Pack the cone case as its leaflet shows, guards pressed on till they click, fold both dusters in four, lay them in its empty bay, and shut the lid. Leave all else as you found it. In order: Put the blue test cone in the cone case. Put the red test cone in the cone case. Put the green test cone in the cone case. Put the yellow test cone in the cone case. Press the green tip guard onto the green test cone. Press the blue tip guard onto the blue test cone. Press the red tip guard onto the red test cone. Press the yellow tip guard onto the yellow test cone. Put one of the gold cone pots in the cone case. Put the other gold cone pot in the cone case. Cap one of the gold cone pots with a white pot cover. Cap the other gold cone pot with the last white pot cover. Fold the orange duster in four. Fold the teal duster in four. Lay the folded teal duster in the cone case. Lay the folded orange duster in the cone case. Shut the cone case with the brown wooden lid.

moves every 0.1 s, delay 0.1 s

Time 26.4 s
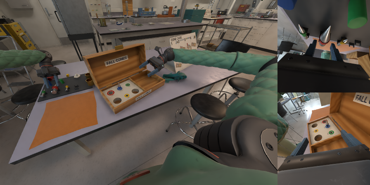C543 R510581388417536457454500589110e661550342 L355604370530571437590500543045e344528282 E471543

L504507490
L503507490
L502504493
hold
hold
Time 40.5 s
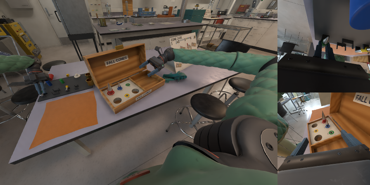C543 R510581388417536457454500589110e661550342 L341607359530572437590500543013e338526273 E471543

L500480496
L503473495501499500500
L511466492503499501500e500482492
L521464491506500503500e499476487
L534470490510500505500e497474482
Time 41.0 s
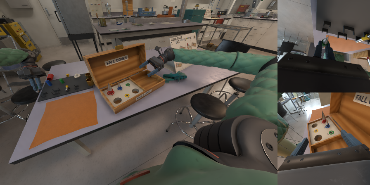C543 R510581388417536457454500589110e662550342 L345594357528575441590500543013e337516267 E471543

L543482490512499506500e496478480
L548490490514498507500e496481480
L548493491515498507500e497483482
L549494492516498507500e499483484
L548494492515498506500e501484488
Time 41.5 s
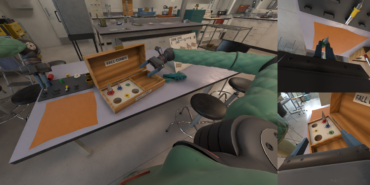C543 R510581388417536457454500589110e661550343 L369588353518590461589501545013e334504254 E471543

L549494492515498507500e503484490
L548494492515499507500e505484494
L548494492515499507500e507482496
L548493492515499507500e509481499
L548493493516499507500e512480503
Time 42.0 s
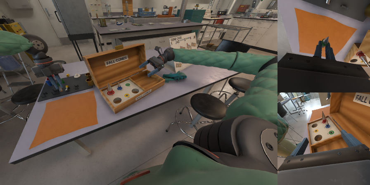C543 R510581388417536457454500589110e661550343 L394586350506599487588501548013e336493248 E471543

L548492495516499507500e516478507
L549492496516499507500e521475512
L548492496515500508500
L549492497516500508500
L549491498516500508500
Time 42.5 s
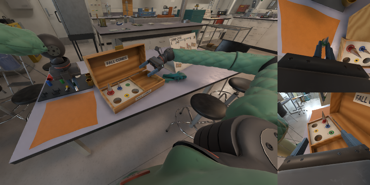C543 R509581389417536457454500589110e661550343 L419583348491598515587500549013e347479252 E471543

L549491500515500508500e540471526
L549491503515500508500e545470530
L549493508514500507500e549475535
L548494513512500506500e549481538
L547496519511500506500e551487540
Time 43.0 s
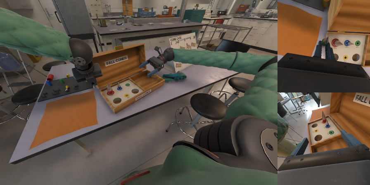C543 R509581389417536457454500589110e660550343 L444579352478590538587500549013e369464266 E471543

L546496523510501505500e551492541
L544497525509501504500e550496539
L543497527509500504500e551498538
L543499528509500505500e552502538
L541502528509500505500e551506537
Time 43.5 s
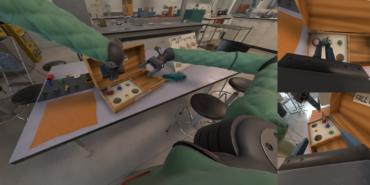C543 R509581388417536457454500589110e660550343 L466579366471580552587500549013e395460284 E471543

L535511530509500505500e550512538
L528521532508501504500e545519538
L518530529507501503500e537525537
L511536525506500503500e530530537
L505536516e521529531
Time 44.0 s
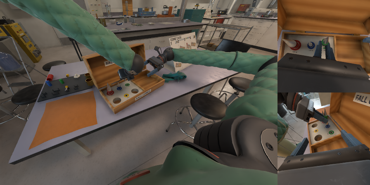C543 R509581388417536457454500589110e659550343 L480591381465571561587501549013e415469301 E471543

L502531509e513526524
L500517503
L499505500
L499498498
hold
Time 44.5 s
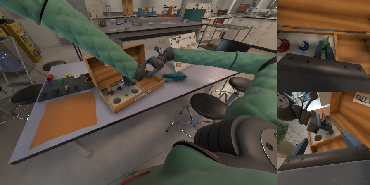C543 R509581388417536457454500589110e660550343 L480600384465570562587501549013e418474306 E471543

hold
hold
L499500499
L499500499
L500500500
L500500500
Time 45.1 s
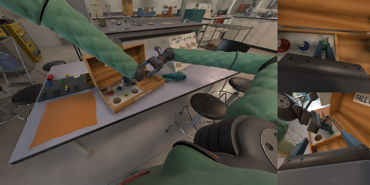C543 R509581388417536457454500589110e660550343 L480600384465570562587501549013e418475306 E471543

hold
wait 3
L500499498
L500500498
L500501498
L500501499
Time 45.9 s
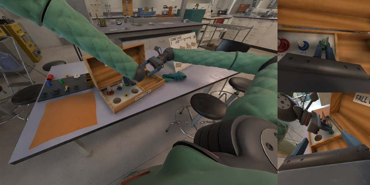C543 R509581388417536457454500589110e660550343 L480601384465570562587501549013e418475307 E471543

L500501499
hold
hold
hold
L500500498
L500501499
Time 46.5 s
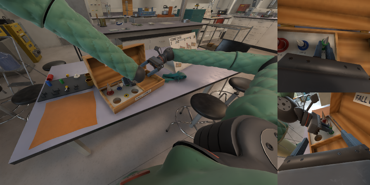C543 R509581388417536457454500589110e660550343 L480602384465570562587501549013e418476307 E471543

L499502499
L499501499
L499502498
L500501498
L500500499
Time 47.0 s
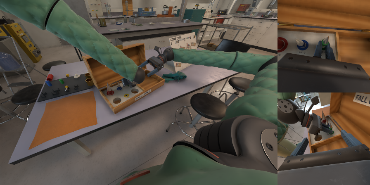C543 R509581388417536457454500589110e660550343 L480604384465570562587501549013e418477308 E471543

L500499499
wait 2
L499499499500500500516
hold
L500498499
hold
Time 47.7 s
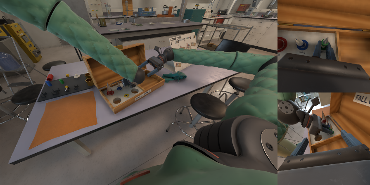C543 R509581388417536457454500589110e660550343 L480604384465570562587501549029e418477308 E471543

hold
hold
L503488492e505495498
L506477485e504486491
L506465477500500499500e498479484
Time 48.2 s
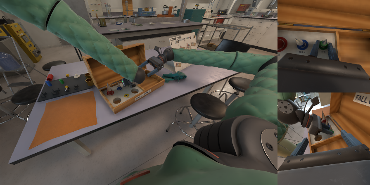C543 R509581388417536457454500589110e660550343 L481602382465570562587501549029e419474306 E471543

L502461471498500498504e488478479
L487464469495500497500e472480475
L473471469492500496507e458486472
L462478470490500494500e448491469
L459483470489500494500e445496469
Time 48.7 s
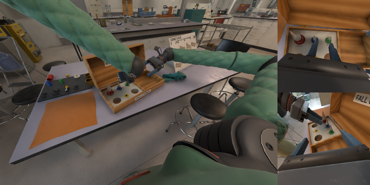C543 R508581388417536457454500589110e659550343 L476585368469576556587500549036e402463290 E471543

L456489471489500494500e444502469
L454493472489500494500e445507469
L452498473490500495500e446511470
L451499475490499495500e447514469
L452501478489499494500e449518470
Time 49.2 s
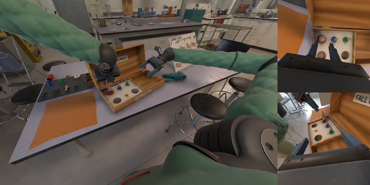C543 R509581388417536457454500589110e660550343 L453582354477588541588500548036e374465272 E471543

L451500482488500494500e450522469
L450500487487500493500e453525472
L449500492486500493500e457529475
L449500498486500493500e462530480
L450500501486500493500e467531485
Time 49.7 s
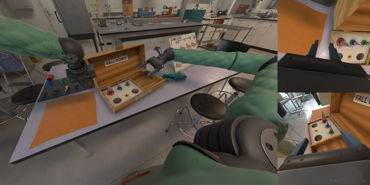C543 R509581389417536457454500589110e660550343 L428582348489597520588500548036e350477255 E471543

L450499504485499492500e472531490
L449499505484499492500e476531494
L452501507484500492500e483529502
L456502510484501492500e488527510
L460503514484501492500e494526519
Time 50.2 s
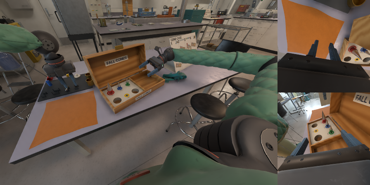C543 R509581389417536457454500589110e661550343 L403583351504600493587500548036e339491250 E471543

L464504518483501491500e500526528
L470506520483501492500e505526536
L474507522483502492500e509527541
L476507523484502492500e513527544
L477508524484502492500e516530546
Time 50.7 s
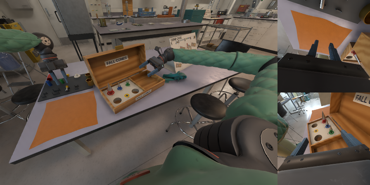C543 R510581388417536457454500589110e661550343 L387586361519591464589500546036e340503265 E471543

L476509525483502492500e519534549
L475512525484501492500e521537550
L476521524487501494500e522540548
L478530522491501496500e521542543
L484532517495501498500e518537534
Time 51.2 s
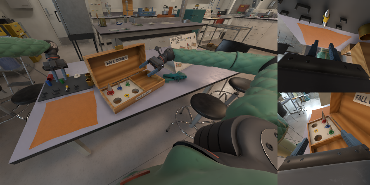C543 R510581388417536457454500589110e661550342 L374594374529575441590500544036e349519285 E471543

L489528511e514529525
L495516505
hold
hold
hold
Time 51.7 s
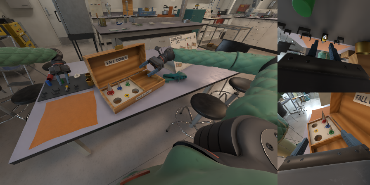C543 R510581388417536457454500589110e661550342 L370603379530573439590500544036e351525290 E471543

L501503496500500500497
L502507493499500500495
L502508491
L503507491500500500497
L503507491
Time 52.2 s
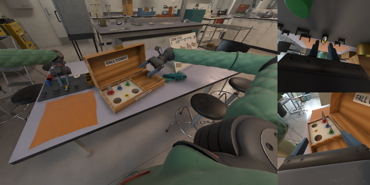C543 R510581388417536457454500589110e661550342 L371606376530572438590500544028e349526289 E471543

L503506492
L502504494
hold
hold
L500498499500500500472
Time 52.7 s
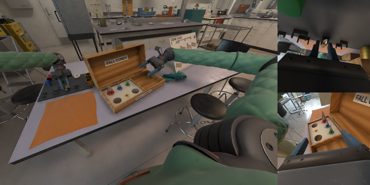C543 R510581388417536457454500589110e661550342 L372609374530573438590500543028e348527287 E471543

hold
hold
L499498499
hold
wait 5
L500495499
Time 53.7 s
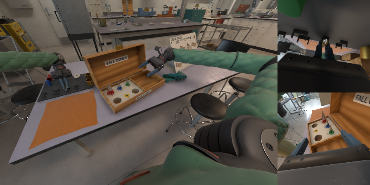C543 R510581388417536457454500589110e661550342 L372609374530572438590500543012e348527287 E471543

L500492499
L500490499
L500489498
L500481497e505495505
L502472494e504488501
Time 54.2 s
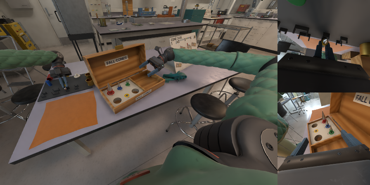C543 R510581388417536457454500589110e661550342 L372604374530572438590500543012e348524286 E471543

L508464490503500501500e500480493
L513464484506500503500e495475483
L519470480511499505500
L523482478514498507500
L525490477516498508500
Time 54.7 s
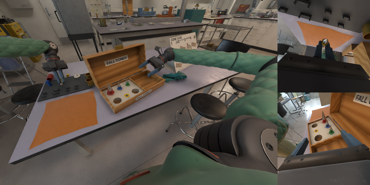C543 R510581388417536457454500589110e661550342 L380590366524582449590501544012e343509274 E471543

L525493478517498508500e491478472
L525493477517499508500e493477472
L525493478517499508500e495479474
L526493478517499508500e496481476
L528494479516498508500e499481480
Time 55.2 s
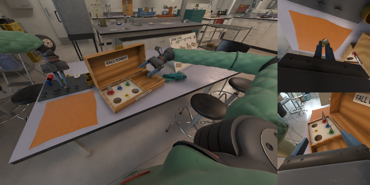C543 R510581388417536457454500589110e661550343 L393587356511596476588501547012e339497257 E471543

L531494480516498508500e502480484
L533495482516499508500e506479489
L537495485517500508500e512477496
L542496487517500508500
L545498489516500508500
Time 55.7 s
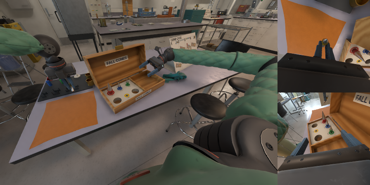C543 R510581389417536457454500589110e661550343 L411585348497600505588501548012e343484250 E471543

L547499491515500508500
L547499493515500508500e535472524
L548499493515500508500e541471527
L549499494515500508500e545473531
L550500496515500507500e548478536
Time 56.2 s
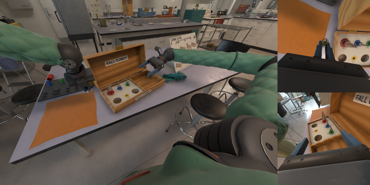C543 R509581389417536457454500589110e660550343 L436585345482593531587501549012e361468261 E471543

L548501500514500507500e551483539
L548502504513500506500e554487542
L549504507512500506500e558492545
L549504510511500506500e560497545
L548505512511500506500e560502543
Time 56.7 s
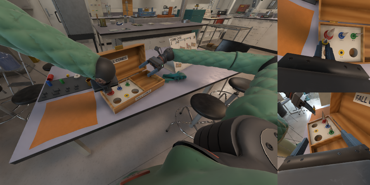C543 R509581388417536457454500589110e660550343 L461588348471582550587501549012e389461280 E471543

L547507513511501505500e562504540
L544512513510501505500
L538518512508500504500
L524524509505500503500e539521533
L509525506e522520525
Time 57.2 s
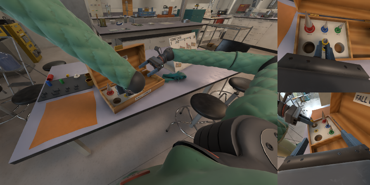C543 R509581388417536457454500589110e659550343 L481596355465571561587501549012e415465298 E471543

L500516503e509515515
L499505500e502508508
hold
hold
L501499498501500500500
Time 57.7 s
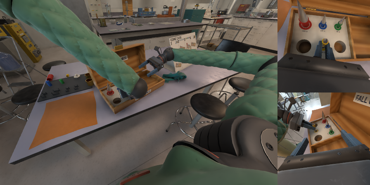C543 R509581388417536457454500589110e660550343 L481600356465570562587501549012e418468302 E471543

L501500498
L501500498501500500500
L500500499501500501500
hold
L500499499
